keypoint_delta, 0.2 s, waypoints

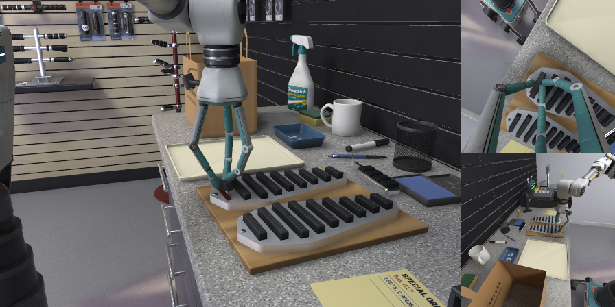R -15 273 639, 0 100 0, 95 0 32, 13, tips 0 -13 203, 15 7 201, 5 8 195. Base. Camera 323, 0 33 94, 100 1 0

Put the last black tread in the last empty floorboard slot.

R499503499510500506486500497t500510497i499481496m501498499 B500500500
